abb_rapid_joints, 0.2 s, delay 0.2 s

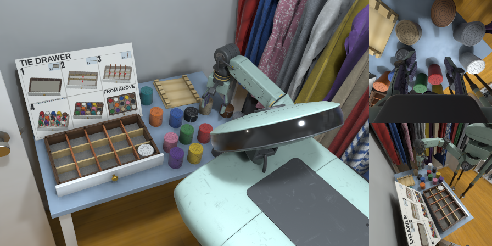R joints 93 104 -77 95 -74 101 -107, 593 -351 106, 0 0 -100, -93 -38 0, 65. Torso joints 580. Base. Camera -74 469 1056, 49 -50 -72, -61 -78 12
MoveAbsJ [93.5,104.2,-77.2,95.4,-74.2,100.9,-107.0], vmax, fine, tool0;
g_MoveTo 65.1;
Set_torso [579.7];
Set_base [0.0,0.0,0.0];

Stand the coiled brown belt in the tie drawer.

MoveAbsJ [92.6,102.3,-78.4,84.4,-78.6,102.3,-133.3], vmax, fine, tool0;
Set_torso [580.6];
Set_base [0.2,0.0,0.0];
